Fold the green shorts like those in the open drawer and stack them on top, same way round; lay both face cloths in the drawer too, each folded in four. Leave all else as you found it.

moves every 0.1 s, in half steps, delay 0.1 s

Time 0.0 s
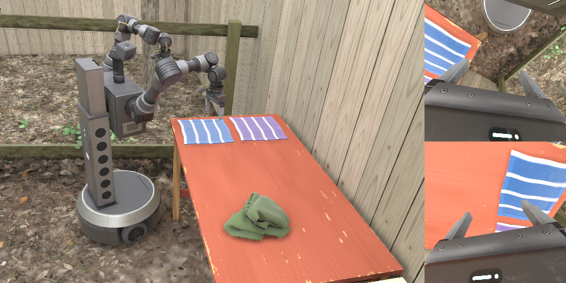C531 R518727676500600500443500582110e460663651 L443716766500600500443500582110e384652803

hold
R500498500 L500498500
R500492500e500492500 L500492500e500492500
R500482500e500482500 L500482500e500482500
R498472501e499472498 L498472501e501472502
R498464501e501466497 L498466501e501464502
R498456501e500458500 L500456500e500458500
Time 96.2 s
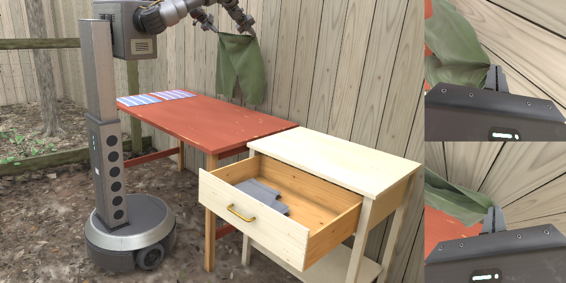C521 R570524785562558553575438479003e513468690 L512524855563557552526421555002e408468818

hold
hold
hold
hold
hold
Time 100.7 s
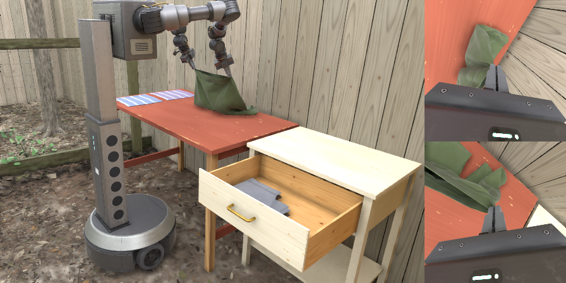C521 R532587753539586532592461493003e523490683 L473586823539586533547451573002e403491829

R430588439483500519500 L426588443485500519500e510542499
R427586437483500519500 L424588441485500519500
R429584437485500519500 L426584441485500519500
R429586435485500517500e507574489 L426584441485500519500
R431586437483500517500e503580490 L426584443485500519500
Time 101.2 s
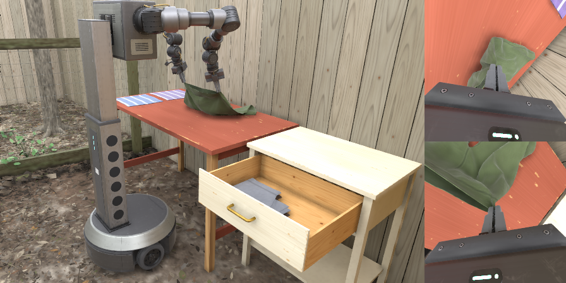C521 R515607739525594521597475497003e524501684 L456608809525594521553468578002e404503829

R429586437483500517500 L426586441485500519500e496572498
R430584439483500517500 L428584441485500519500e488582499
R428584439483500519500 L426584443485500519500
R427582437485500517500 L424580443485498519500
R423568433489500513500 L422568439489498515500
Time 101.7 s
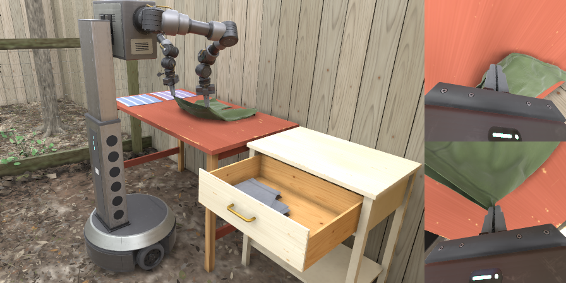C521 R498628725511599509599489499003e523519683 L439628795511599509557486581002e403520828

R421552431493500509500e491572479 L419552435493500511500
R419542427494500506500e488570477 L415544432494500506500
R419540427494500506500 L415540432496500506500e475568492
R417542428494500506500 L413540432496500506500e475572486
R417542432494500504500 L415540434496500506500e481566483
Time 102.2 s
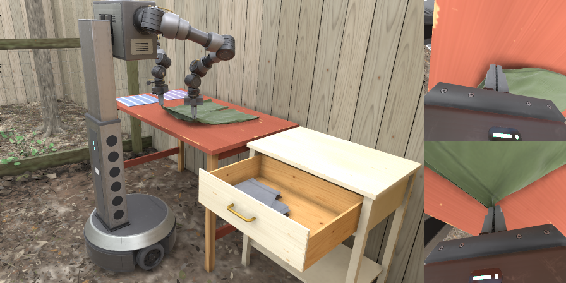C521 R479640708504600503600496499003e521535679 L420640779504600504557495582002e400536826

R417542430494500504500e472578474 L415542434494500506500e486562477
R423538433494500504500e472578468 L422538437494500506500e476564478
R451524451496500504500e482552475 L445524458e477546486
R478510477 L473510480e487524493
Le498504498
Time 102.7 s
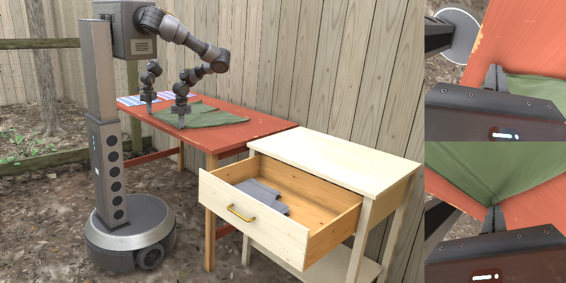C521 R463649695501600501600499499003e515551675 L404649765501600501557499582002e395551821

hold
R500500498
hold
R498502496500500500533
R498508498498498502500
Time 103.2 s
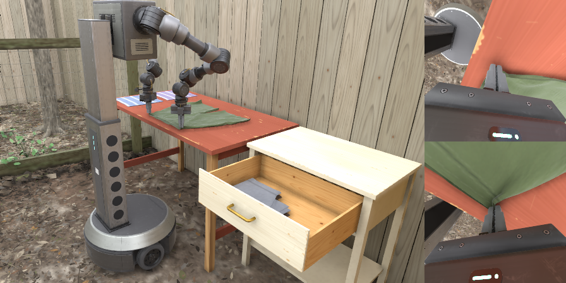C521 R463649695501600500600499499003e515551675 L404649765501600500557499582002e394551821

R498508500
hold
hold
R498498498
R502474498500504500509
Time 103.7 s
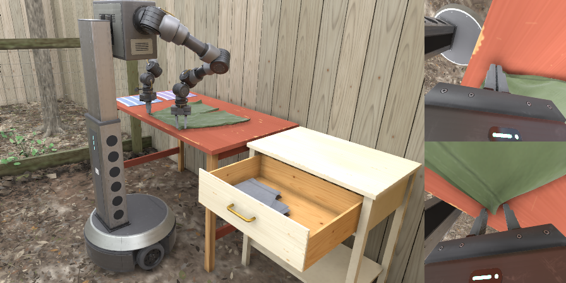C521 R462650695500600499600500500036e515552674 L403649765500600501557499582002e394551821

R506432498500512500500 L500500500
R513402513502520500522
R518400535506522498500
R524408556510522493500
R524412562512522493500e508420556
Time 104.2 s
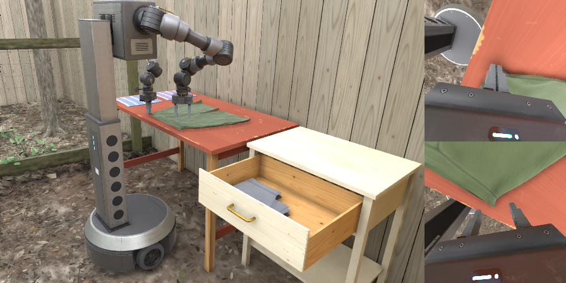C521 R465632699501600502599500488060e519542678 L404649765500600501557499582002e394551821

R524414564512524493500e506414556
R524414562512524493500e500402558
R524414562510524493500e496390558
R524414562512522493500e495390548
R524414562512522495500
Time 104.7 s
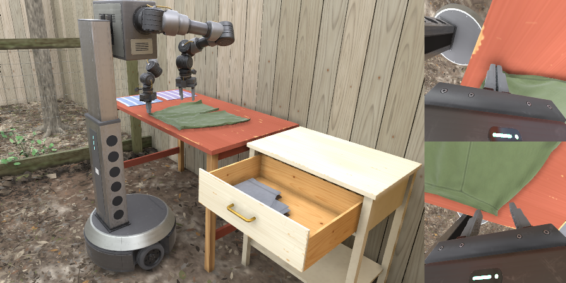C521 R471611714508599511595496468060e519519692 L404649765500600501557499582002e394551821

R524414560512522495500e488396527
R526412560512524493500e480384527
R526412562512524493500e474390524 L500500500500500502500
R524414562512522493500e477408512
R524414562512522495500
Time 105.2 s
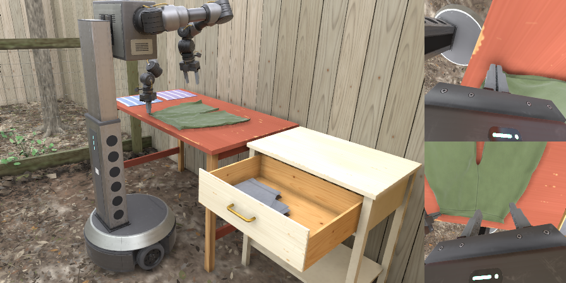C521 R477589729516597519586496449060e516493699 L404649765500600501557500582002e394551821

R526412560512524495500
R528412560512524493500
R526412560512522493500e472424500
R524414560512522493500e460412501
R524414560512524493500e458414499
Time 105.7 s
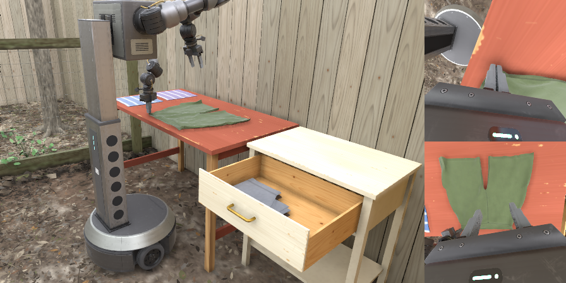C521 R484568744525594524575498433060e510474699 L404649765500600501557500582002e395551821

R526414560512524493500e460430499
R519430549510518495500
R512462525
hold
hold
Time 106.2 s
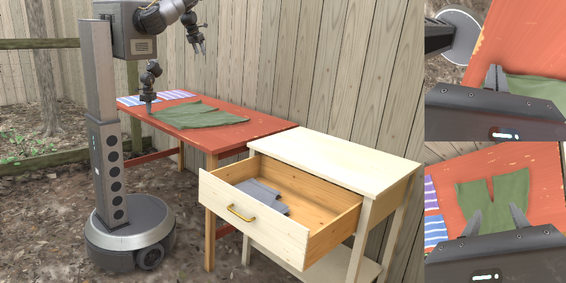C521 R488552755532591527564500423060e502459699 L404649765500600501557500582002e395551821

hold
hold
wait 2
R500502502
hold
hold
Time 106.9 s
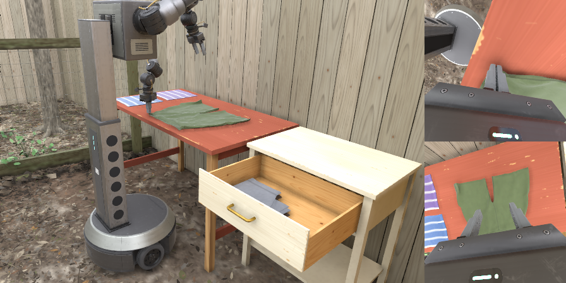C521 R488552755532591527564500423060e502459699 L404649765500600501557500582002e395551821

hold
hold
L500500498500502500500 B500500501
R498500500 B500500503
R496500504 L502500500 B500500505
R494500506500498500500 L504500500 B500500507
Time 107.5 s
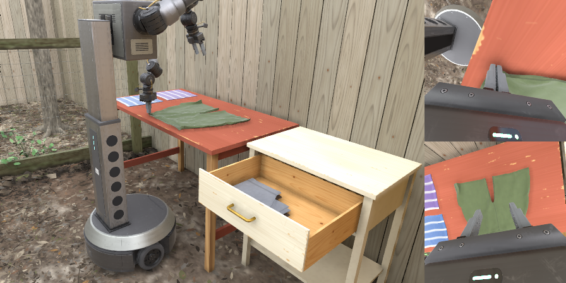C521 R488553756532591527565500424060e502459699 L403649765500600501557499582002e395551821

R495500508 L504500500500502500500 B500500509
R494500506500498500500 L506500498 B500500511
R494500506500498500500 L508498497500504500500 B500500513
R494498506 L512498495498504500500 B500500514
R496498506500498500500 L512500495498506500500 B500500516
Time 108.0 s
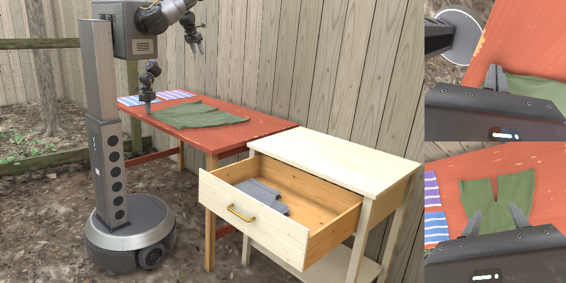C521 R484553762530591529569500427060e501460705 L402649766500600501556499583002e391551821

R496498506 L514500497500506500500 B500500517
R496500506500498500500 L516500497500506500500 B500500519
R494500504 L520500495500506502500 B500500520
R494500504500498500500 L520500495500508502500 B500500522
R494500504 L522500495500508500500 B500500522
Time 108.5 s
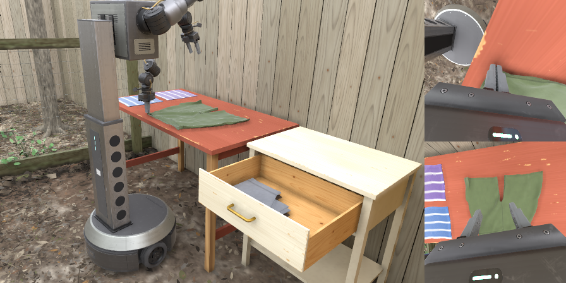C521 R478553770528591531574500433060e499460713 L401649766500600500555500584002e386551820

R496500504 L522500495500508500500 B500500523
R496500502 L524500492500510500500 B500500524
R496500502500498500500 L524500492500510500500 B500500525
R498500502 L526500492500510500500 B500500526
R498500502 L528500492500510500500 B500500526
